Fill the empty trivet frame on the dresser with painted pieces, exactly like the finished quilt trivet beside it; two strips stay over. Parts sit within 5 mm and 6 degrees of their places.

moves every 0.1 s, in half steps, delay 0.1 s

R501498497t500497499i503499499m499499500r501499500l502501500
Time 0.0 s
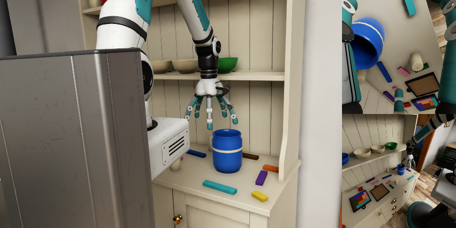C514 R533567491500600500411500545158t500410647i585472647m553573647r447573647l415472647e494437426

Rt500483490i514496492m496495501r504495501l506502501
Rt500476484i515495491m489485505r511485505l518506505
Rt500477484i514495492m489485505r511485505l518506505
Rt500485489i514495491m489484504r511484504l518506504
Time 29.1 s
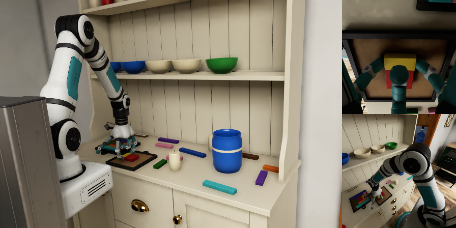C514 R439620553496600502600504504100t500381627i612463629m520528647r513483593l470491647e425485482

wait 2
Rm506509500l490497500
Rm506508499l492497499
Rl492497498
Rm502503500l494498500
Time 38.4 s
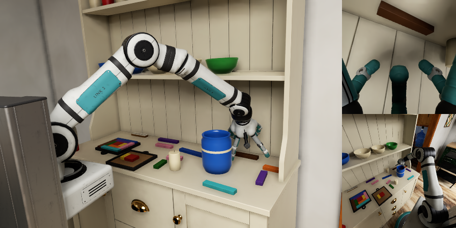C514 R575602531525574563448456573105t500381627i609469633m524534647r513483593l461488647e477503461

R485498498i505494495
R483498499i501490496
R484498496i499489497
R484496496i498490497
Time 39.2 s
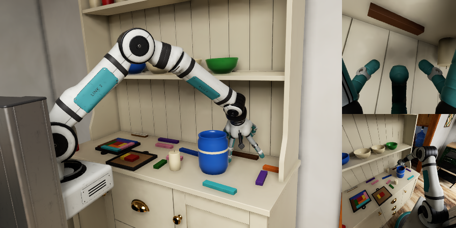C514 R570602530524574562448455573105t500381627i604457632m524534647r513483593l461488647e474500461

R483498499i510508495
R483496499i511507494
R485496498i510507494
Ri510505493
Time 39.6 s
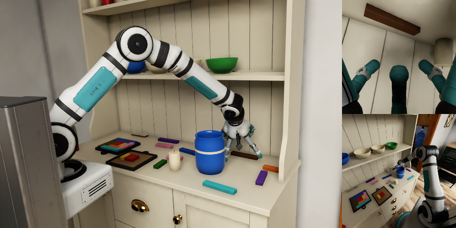C514 R568602530524574563448456573105t500381627i607466633m524534647r513483593l461488647e473498460

R493498500i509501493
R497496499i506496494
R502492499i502491496
R506492499i498490499
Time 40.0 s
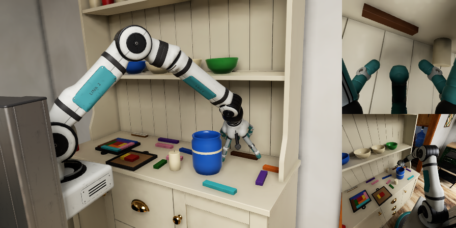C514 R567602530524574563448455573105t500381627i613469630m524534647r513483593l461488647e473498460

R509492499i495492502
R510492501i497500502
Ri500503501
Ri501504500
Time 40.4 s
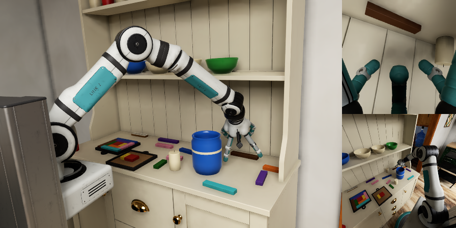C514 R569601530524574562449455573105t500381627i610459629m524534647r513483593l461488647e473499460

hold
hold
R502500496498506501500
R508502493497514502500
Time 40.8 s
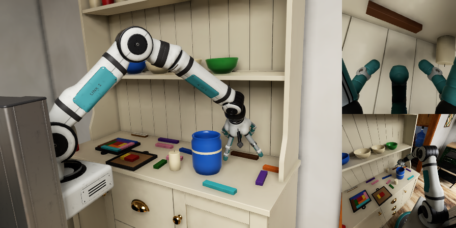C514 R569600530524574562449455573105t500381627i611463630m524534647r513483593l461488647e473499460

R515508486491528505500
R520514479488538507500
R522516478486542508500
R522516478489542509500
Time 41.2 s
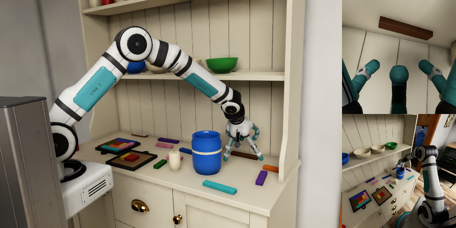C514 R573603527533579551468459585105t500381627i611463630m524534647r513483593l461488647e473499462

R522514478489542509500
R520514479490542511500
R520512479489542513500
R521514476490542515500
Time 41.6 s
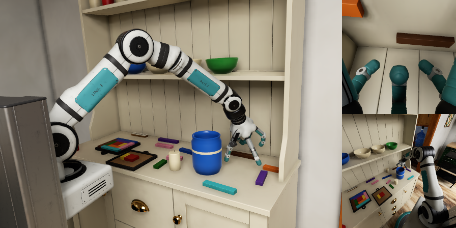C514 R578607522540586533498464593105t500381627i611463630m524534647r513483593l461488647e473500464

R522514475490546515500
R522516475491554517500
R524518474492560519500
R525518471494568522500
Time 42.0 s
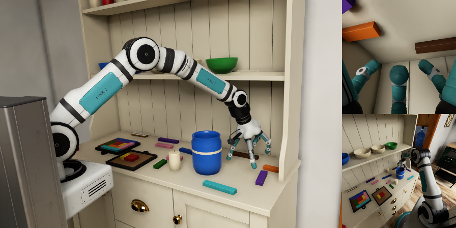C514 R583611516537592513536473589105t500381627i611463630m524534647r513483593l461488647e477506468

R524518469498574524500
R521516469501576525500
R518514471504576523500
R513508476508576521500
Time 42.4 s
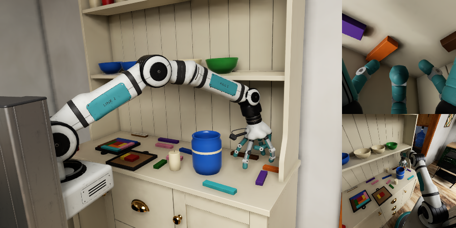C514 R588615510522598496580484558105t500381627i611463630m524534647r513483593l461488647e485520471

R508504479509574518500
R504500484508564514500
R500498488508552509500
R499496494506536506500
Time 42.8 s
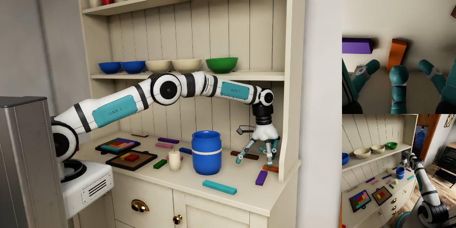C514 R590616506507600495599494511105t500381627i611463630m524534647r513483593l461488647e492534471

R499496494505522504500
R498496497503510501500
hold
R496496500500500500500
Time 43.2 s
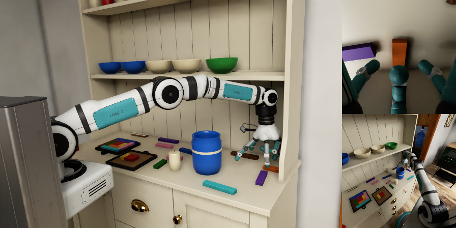C514 R590616505504600497600496496105t500381627i611463630m524534647r513483593l461488647e494537469

hold
hold
Rm495493500l508502500
Rm495493501l509503501
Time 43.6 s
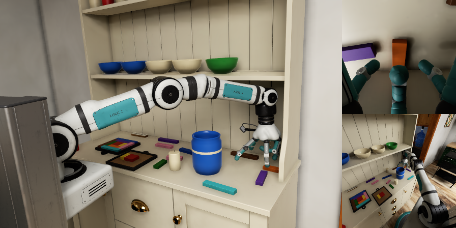C514 R590616505504600497600496496105t500381627i611463630m524533647r513483593l461488647e494537470

Rm495492501l510503500
Rm494492500l509503499
hold
Rm497496499
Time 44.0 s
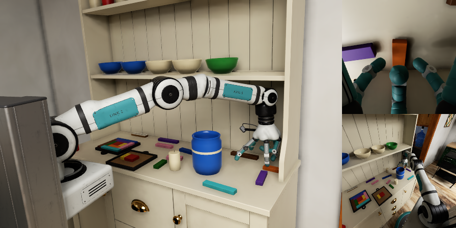C514 R590616505504600497600496496098t500381627i611463630m518524648r513483593l472491647e494537470

hold
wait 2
R498508501500504500500
R498518501499508498500
R496524500
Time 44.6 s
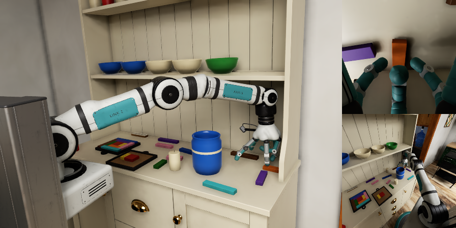C514 R590617505504600497600496495095t500381627i611463630m516522647r513483593l474492647e494538470

R496520500500504500500
R497514499
R499508498
R497502499
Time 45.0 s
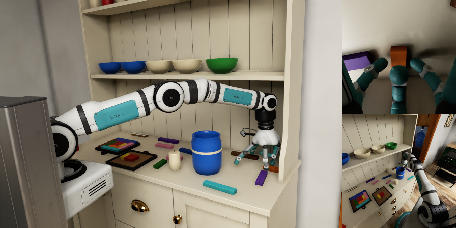C514 R590622506504600496600496491095t500381627i611463630m516522647r513483593l474492647e494540470

hold
hold
hold
Rm495493500l508502500
hold
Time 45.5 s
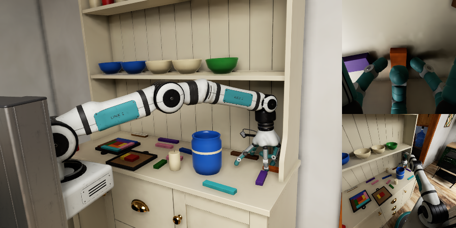C514 R590622506504600496600496491095t500381627i611463630m516522647r513483593l474492647e494540470

Rl507502500
hold
Rm498498499l503502499
Rm497496498l505502499
Rm496495497l506503498
Rm495494497l507504497
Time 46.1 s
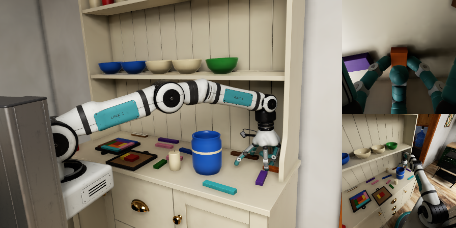C514 R590622506504600496600496491091t500381627i611463630m512516647r513483593l481494647e494540470

Rm494494496l507504496
Rm493494495l507505495
hold
hold
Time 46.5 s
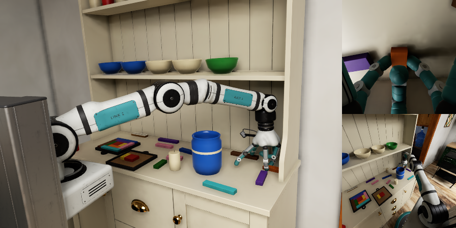C514 R590622506504600496600496491090t500381627i611463630m512515647r513483593l482494647e494540470

R496486498
R496474500502504499500
R486470511502520499500
R476476522500536500500
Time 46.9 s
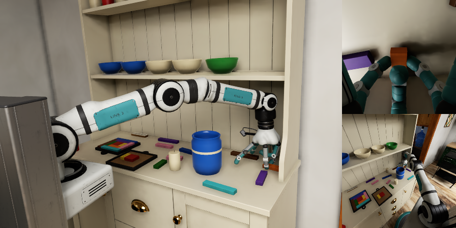C514 R590620506504600497599496490090t500381627i611463630m512515646r513483593l482494647e494539470

R471484529500544500500
R470498527500544500500
R476510522500536500500
R484520512500524500500
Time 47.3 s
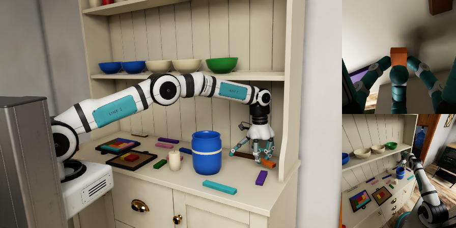C514 R585617511503600496592496462090t500381627i611463630m512515646r513483593l482494647e491534473

R490522506500512500500
R494516501
R497508499
hold
